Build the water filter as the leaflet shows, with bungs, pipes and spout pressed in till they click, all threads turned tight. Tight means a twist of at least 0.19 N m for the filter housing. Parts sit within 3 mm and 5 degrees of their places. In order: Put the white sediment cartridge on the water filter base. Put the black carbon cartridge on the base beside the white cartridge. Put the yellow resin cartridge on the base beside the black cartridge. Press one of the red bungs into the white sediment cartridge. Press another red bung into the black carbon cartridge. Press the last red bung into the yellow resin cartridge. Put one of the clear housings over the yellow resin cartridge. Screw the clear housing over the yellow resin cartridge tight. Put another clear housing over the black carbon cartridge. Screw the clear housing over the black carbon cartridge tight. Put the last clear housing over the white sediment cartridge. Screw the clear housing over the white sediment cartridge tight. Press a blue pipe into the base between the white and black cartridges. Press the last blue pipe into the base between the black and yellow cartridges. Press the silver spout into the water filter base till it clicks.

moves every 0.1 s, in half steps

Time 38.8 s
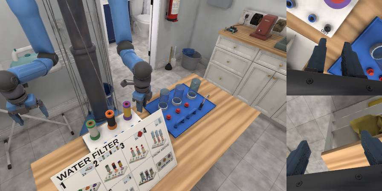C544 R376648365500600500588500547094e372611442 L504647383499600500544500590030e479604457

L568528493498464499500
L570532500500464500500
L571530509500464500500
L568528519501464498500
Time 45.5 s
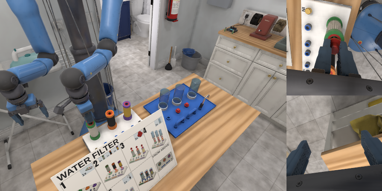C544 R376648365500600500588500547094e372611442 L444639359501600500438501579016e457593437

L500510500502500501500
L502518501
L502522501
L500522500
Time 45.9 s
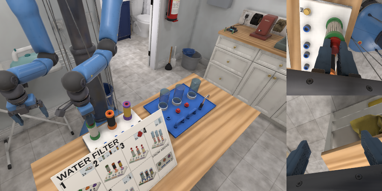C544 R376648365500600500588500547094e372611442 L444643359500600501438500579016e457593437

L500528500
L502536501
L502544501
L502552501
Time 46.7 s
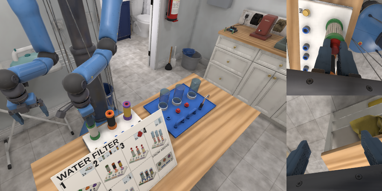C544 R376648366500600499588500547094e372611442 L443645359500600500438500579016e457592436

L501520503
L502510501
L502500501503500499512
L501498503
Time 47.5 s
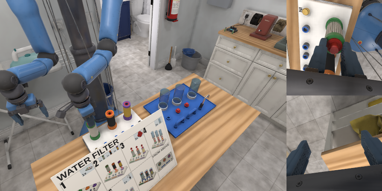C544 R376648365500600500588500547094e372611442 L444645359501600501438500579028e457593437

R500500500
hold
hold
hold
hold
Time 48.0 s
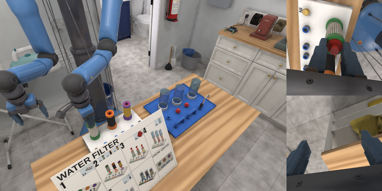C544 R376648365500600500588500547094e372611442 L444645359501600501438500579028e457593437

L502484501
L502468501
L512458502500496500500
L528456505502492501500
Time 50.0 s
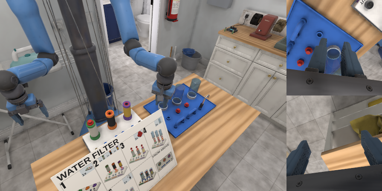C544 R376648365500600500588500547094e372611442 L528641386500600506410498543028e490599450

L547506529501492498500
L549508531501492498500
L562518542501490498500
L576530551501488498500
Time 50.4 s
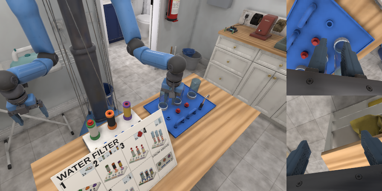C544 R376648365500600500588500547094e372611442 L540644393501600506407499537028e494599454

L578546551503486499500
L571562547503484499500
L554576535501486498500
L534584524501486496500
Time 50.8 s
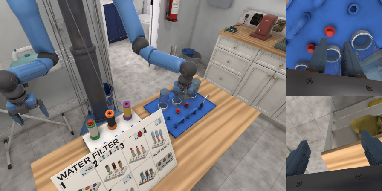C544 R376648365500600500588500547094e372611442 L556657404501600508404498526028e500598457

L517570512501490496500
L505548504501494498500
L500524500
hold
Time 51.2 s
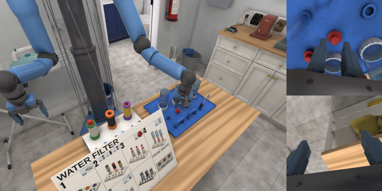C544 R376648365500600500588500547094e372611442 L558669405501600509402499521028e502597456

hold
hold
L498514499
L499528497498498499500
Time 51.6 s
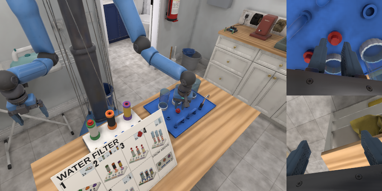C544 R376648365500600500588500547094e372611442 L558670405502600509402500521028e502597456

L498528499
L500522500500500500472
L500514500
hold
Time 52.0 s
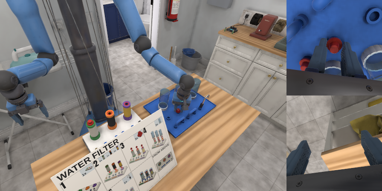C544 R376648365500600500588500547094e372611442 L558675405501600508402500520028e503596455

L500500500
hold
hold
hold
hold
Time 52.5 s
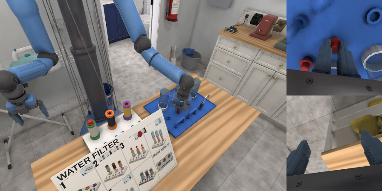C544 R376648365500600500588500547094e372611442 L558675405502600508402500520016e503596455

L500484500
L500468500
L498458499500506500500
L494450498500512500500
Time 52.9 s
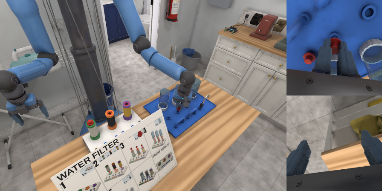C544 R376648365500600500588500547094e372611442 L558668405502600508403500523016e501597456

L485432493500520500500
L475418485500526500500
L458422473499528502500
L441432463499530502500
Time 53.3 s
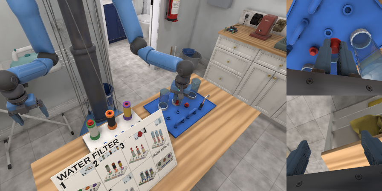C544 R376648365500600500588500547094e372611442 L551651400503600506409500542016e497599457

L432448458500528500500
L432466458502526501500
L444482466501520503500
L456490473499514502500
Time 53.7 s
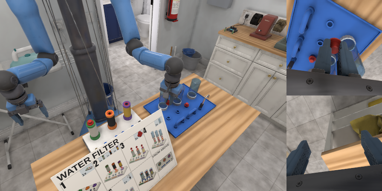C544 R376648365500600500588500547094e372611442 L537644392504600506418500557016e492600454

L456492473498516499500
L448492472500518500500
L431490466499522502500
L416488461499526502500
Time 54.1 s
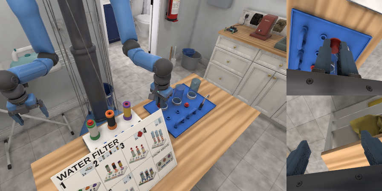C544 R376648365500600500588500547094e372611442 L524642385505600505428500570016e487600452

L407486462500530500500
L403486467500530500500
L401486473500530500500
L401488479500530500500
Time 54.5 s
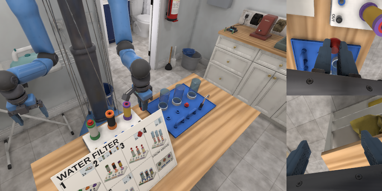C544 R376648365500600500588500547094e372611442 L502639378507600504447501585016e479601450

L401488486498528499500
L399486491496528499500
L401486494496530501500
L401488494496530501500
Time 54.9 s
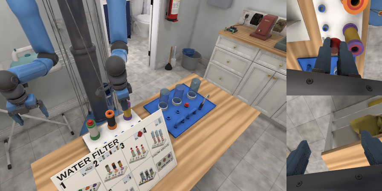C544 R376648365500600500588500547094e372611442 L479636376508600499467503594016e470602452

L405494493496528499500
L415502495500526500500
L442512495506518500500
L472518497508510501500
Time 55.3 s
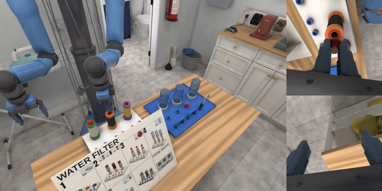C544 R376648365500600500588500547094e372611442 L463638375509600500483502599016e464602452

L491512497506506502500
L500504500502502501500
hold
hold
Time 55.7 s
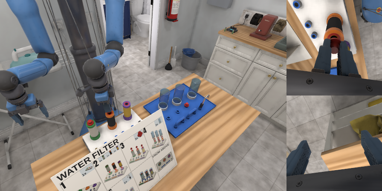C544 R376648365500600500588500547094e372611442 L463639375509600501485500599016e464602451

L500508500
L501518498499500497500
L501522498
L500522500501500498500
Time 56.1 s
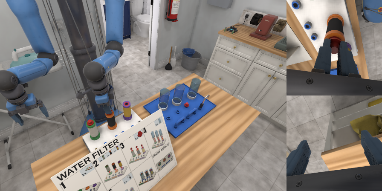C544 R376648365500600500588500547094e372611442 L463642374510600501485501599016e464602451

L501526503
L502532501
L502540501
L502542501
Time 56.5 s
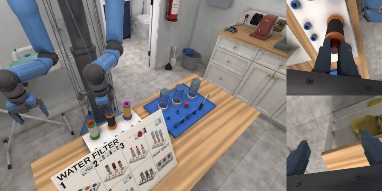C544 R376647366500600499588500547094e372611442 L463644374511599500485501599017e464602451

L501542503
hold
hold
L501530503
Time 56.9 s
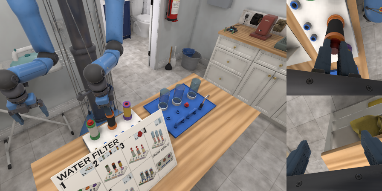C544 R376648366500600499588500547094e372611442 L463644374511599500485501599016e464602451

L501518503
L501508503
L499498502502500501512
hold
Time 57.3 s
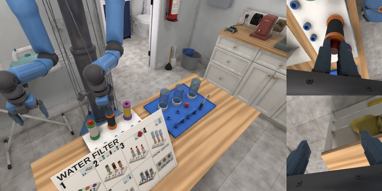C544 R376648365500600500588500547094e372611442 L463644374511599501485500599016e463603452

hold
hold
hold
hold
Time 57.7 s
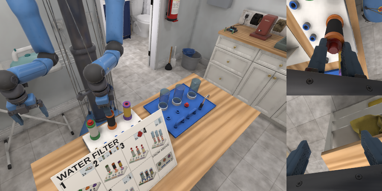C544 R376648365500600500588500547094e372611442 L463644375510599501485500599028e463602452

L501500498
hold
hold
hold
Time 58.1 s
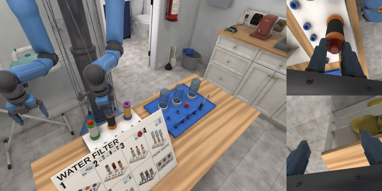C544 R376648365500600500588500547094e372611442 L463644374510599501485500599028e464602451

L499484502
L503470503
L517466506495502503500
L534468511491502503500
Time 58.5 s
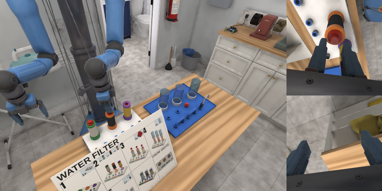C544 R376648365500600500588500547094e372611442 L466638375509600498486503599028e464602452

L559480524492502504500
L583490534494504504500
L595496538495504503500
L597500539497504501500
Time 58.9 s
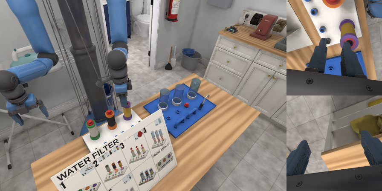C544 R376648365500600500588500547094e372611442 L484636383506600494488507599028e470606460

L597502537499504502500
L595500536499504502500
L595500536499504502500
L597500537499504502500
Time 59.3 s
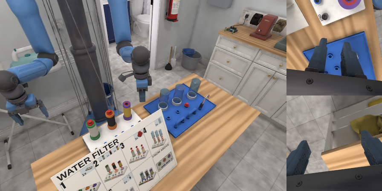C544 R376648365500600500588500547094e372611442 L506636391504600493491508599028e476607464

L599500538
L597500539502504501500
L597500539501504503500
L597498537501504503500
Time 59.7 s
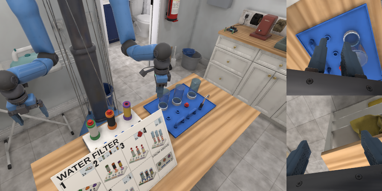C544 R376648365500600500588500547094e372611442 L528636400501600493494507600028e483606466

L597498537501504503500
L595500536503504503500
L595500536505504504500
L597498539504504506500
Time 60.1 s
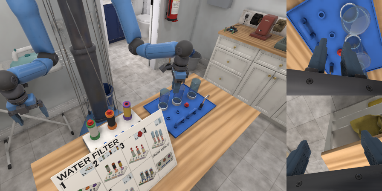C544 R376648365500600500588500547094e372611442 L549636408497600495497505600028e494603464

L597498539506502508500
L593502536507502511500
L584520533505504510500
L573544529505504510500
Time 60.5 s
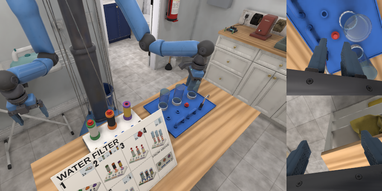C544 R376648365500600500588500547094e372611442 L570639416489599499499500600028e509595461

L545572517504504508500
L517592506501504504500
L501598503499504504500
L496592499499502504500
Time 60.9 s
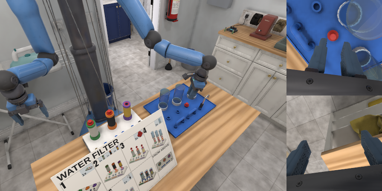C544 R376648365500600500588500547094e372611442 L574659418483599501502500600028e516590460

L496572499499502502500
L498548499
L499522497
L498506499500500500500
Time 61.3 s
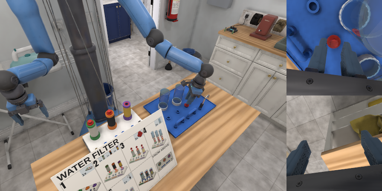C544 R376648365500600500588500547094e372611442 L573668417483598501503500600028e519587458

hold
hold
L500514500
L500530500
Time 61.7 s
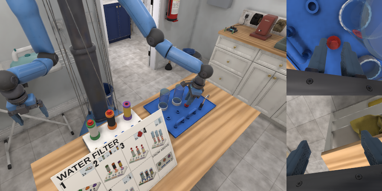C544 R376648365500600500588500547094e372611442 L573671418482598501503500600028e520587458

L501530498
L500524500498500499472
L500512500
L499504502
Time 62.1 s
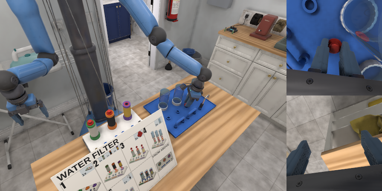C544 R376648365500600500588500547094e372611442 L574675417483598500503501600017e522584456

L500500500
hold
hold
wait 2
L500484500
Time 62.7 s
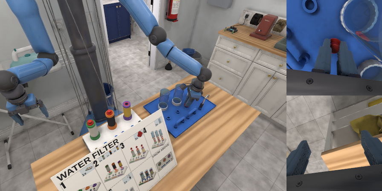C544 R376648365500600500588500547094e372611442 L573675417483598500503501600016e522584456

L500468500
L498456499500498500500
L498446499500494500500
L494426498500492500500
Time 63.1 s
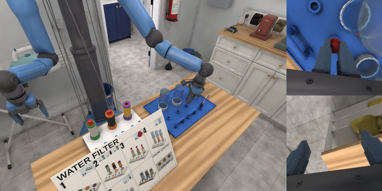C544 R376648365500600500588500547094e372611442 L573666417483599499501501600016e518589459

L491408495502490501500
L482400490502488501500
L476402483500486500500
L461410478494486494500
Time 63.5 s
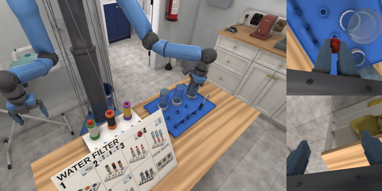C544 R376648365500600500588500547094e372611442 L570645415484599498492501600016e513593460

L446420471487488487500
L434444465485490487500
L429466461486490491500
L442486466492490497500
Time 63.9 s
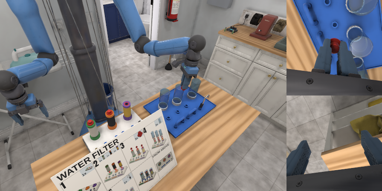C544 R376648365500600500588500547094e372611442 L556631408494599487484512598016e501600463

L456500473497494501500
L455506472499494504500
L441508469498492506500
L420510467500490506500
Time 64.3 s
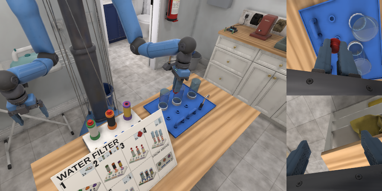C544 R376648365500600500588500547094e372611442 L545632401493599485478513597016e495602463

L405510468500488506500
L398510472500488506500
L396510476502488507500
L397510480502488507500
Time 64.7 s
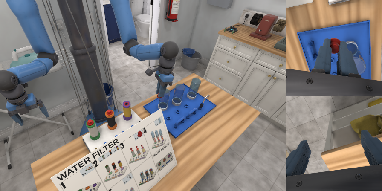C544 R376648365500600500588500547094e372611442 L522635395490598486469510594016e486605464

L398510483504488508500
L398512485506486508500
L396512488506486506500
L399510491506488506500
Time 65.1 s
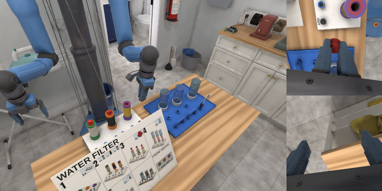C544 R376648365500600500588500547094e372611442 L499637391487598488458505591016e477607467

L407508494506490506500
L428506495505492504500
L453504497504494501500
L477502499
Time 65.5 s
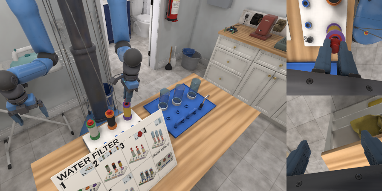C544 R376648365500600500588500547094e372611442 L483639390485599491453500588016e473608468

hold
hold
hold
hold
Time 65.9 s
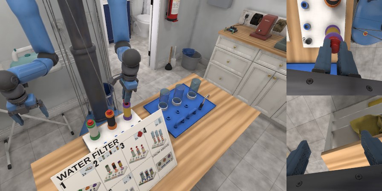C544 R376648365500600500588500547094e372611442 L482639390485598492452500588016e473608468

L502504501501500498500
L503508499501500496500
L502512501501500496500
L502516501
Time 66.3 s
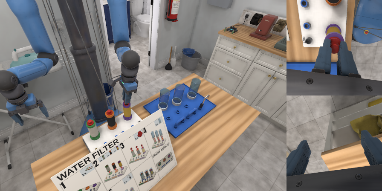C544 R376648365500600500588500547094e372611442 L483641390487599492452500588016e472608468

L500518500
L500518500
L500528500
L500536500
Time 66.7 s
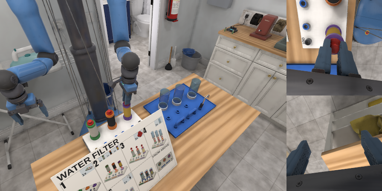C544 R376648365500600500588500547094e372611442 L482643390487599491452501588016e472608469

L500544500
L500548500
L500542500
hold
